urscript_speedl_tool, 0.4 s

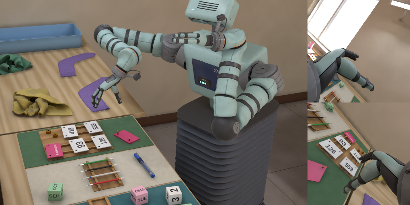R -154 758 1533, 0 100 0, -91 0 -41, 81, tips 13 -10 103, 18 89 104, 3 90 105. L 93 418 1348, -98 1 22, 21 20 96, 81, tips 13 10 103, 18 -89 104, 3 -89 105. Base. Camera 868, 2 44 90, 100 -4 0

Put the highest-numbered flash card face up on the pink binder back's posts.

speedl(in_tool([-0.003, 0.031, 0.030, 0.00, 0.00, 0.00]), a=5) # right
rq_move(49) # right
set_thumb([0.001, 0.026, 0.002]) # right
set_index([0.000, -0.024, 0.003]) # right
set_middle([0.000, -0.032, 0.000]) # right
speedl(in_tool([0.000, 0.000, 0.000, 0.00, 0.00, 0.00]), a=5) # left
rq_move(0) # left
set_thumb([0.000, 0.000, 0.000]) # left
set_index([0.000, 0.000, 0.000]) # left
set_middle([0.000, 0.000, 0.000]) # left
set_base([0.000, 0.000, 0.000])
